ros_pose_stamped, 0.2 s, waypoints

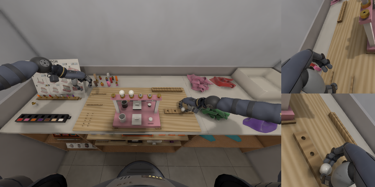R 512 -321 857, 0 0 -100, 87 50 0, 23, tips 16 29 124, 23 68 125, 7 67 124, -10 40 63, -21 39 57. L 563 357 1034, 1 0 -100, -64 77 0, 35, tips 16 -22 124, 23 -72 125, 6 -72 125, -10 -40 66, -21 -39 59. Base. Head 0 48. Camera 129 0 1456, 67 0 -74, 0 -100 0
right_pose: {position: {x: 0.5122, y: -0.3210, z: 0.8572}, orientation: {x: 0.500, y: 0.866, z: -0.002, w: 0.001}}
right_gripper: {position: 0.0233}
right_thumb: {thumb_x: 0.0155, thumb_y: 0.0291, thumb_z: 0.1235}
right_index: {index_x: 0.0233, index_y: 0.0676, index_z: 0.1248}
right_middle: {middle_x: 0.0066, middle_y: 0.0671, middle_z: 0.1245}
right_ring: {ring_x: -0.0101, ring_y: 0.0404, ring_z: 0.0629}
right_little: {little_x: -0.0209, little_y: 0.0393, little_z: 0.0566}
left_pose: {position: {x: 0.5634, y: 0.3567, z: 1.0338}, orientation: {x: -0.340, y: 0.940, z: -0.001, w: 0.003}}
left_gripper: {position: 0.0353}
left_thumb: {thumb_x: 0.0156, thumb_y: -0.0218, thumb_z: 0.1241}
left_index: {index_x: 0.0235, index_y: -0.0722, index_z: 0.1254}
left_middle: {middle_x: 0.0061, middle_y: -0.0719, middle_z: 0.1252}
left_ring: {ring_x: -0.0096, ring_y: -0.0403, ring_z: 0.0657}
left_little: {little_x: -0.0211, little_y: -0.0390, little_z: 0.0594}
base: {forward: 0.0000, left: 0.0000, turn_left: 0.000}
head: {pan: 0.001, tilt: 0.837}

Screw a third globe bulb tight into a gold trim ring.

right_pose: {position: {x: 0.5123, y: -0.3170, z: 0.8831}, orientation: {x: 0.477, y: 0.879, z: -0.002, w: 0.001}}
right_gripper: {position: 0.0087}
right_thumb: {thumb_x: 0.0162, thumb_y: 0.0390, thumb_z: 0.1210}
right_index: {index_x: 0.0228, index_y: 0.0634, index_z: 0.1240}
right_middle: {middle_x: 0.0064, middle_y: 0.0619, middle_z: 0.1229}
right_ring: {ring_x: -0.0101, ring_y: 0.0404, ring_z: 0.0607}
right_little: {little_x: -0.0200, little_y: 0.0399, little_z: 0.0544}
left_pose: {position: {x: 0.5633, y: 0.3570, z: 1.0339}, orientation: {x: -0.340, y: 0.940, z: -0.001, w: 0.003}}
left_gripper: {position: 0.0352}
left_thumb: {thumb_x: 0.0155, thumb_y: -0.0222, thumb_z: 0.1241}
left_index: {index_x: 0.0234, index_y: -0.0722, index_z: 0.1253}
left_middle: {middle_x: 0.0061, middle_y: -0.0712, middle_z: 0.1252}
left_ring: {ring_x: -0.0097, ring_y: -0.0402, ring_z: 0.0651}
left_little: {little_x: -0.0214, little_y: -0.0395, little_z: 0.0590}
